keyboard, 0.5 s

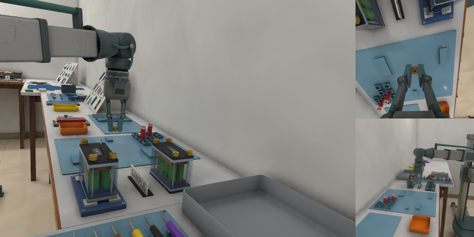R -168 175 700, 0 100 0, -94 0 -34, 14. Base. Camera 1086, 2 19 98, 100 -9 0

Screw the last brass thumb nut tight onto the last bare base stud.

> a1 r19 s61 q19 x13
